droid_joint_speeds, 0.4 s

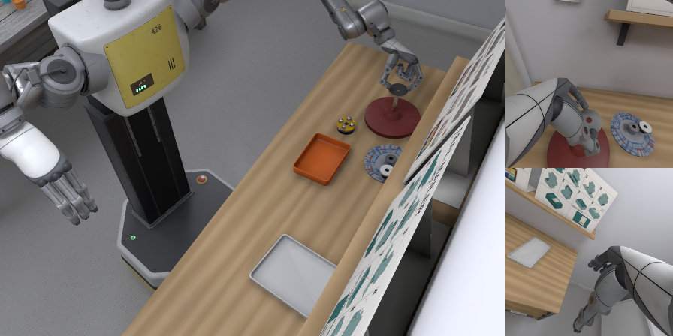R joints 59 116 -29 110 -71 77 -157, 443 -408 496, 0 0 -100, 100 0 0, 104, tips 9 -10 133, 25 112 135, 7 113 135, -11 113 131. L joints -4 85 -15 110 58 -25 81, 586 529 147, 31 -55 -77, -85 -52 3, 28, tips 14 -19 123, 17 -79 123, 7 -48 68, -11 -47 61. Torso joints 729. Base. Camera 1070 -522 1187, -46 41 -78, 73 68 -7

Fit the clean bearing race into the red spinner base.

[0.00, 0.00, 0.00, 0.00, 0.00, 0.00, 0.00, 0.00, 0.000, 0.000, 0.000, 0.000, 0.000, 0.000, 0.000, 0.000, 0.000, 0.000, 0.000, 0.000, -0.02, 0.03, -0.05, -0.06, 0.10, 0.08, -0.11, 0.87, 0.000, 0.000, 0.000, 0.000, 0.000, 0.000, 0.000, 0.000, 0.000, 0.000, 0.000, 0.000, 0.000, 0.000, 0.000, 0.000]
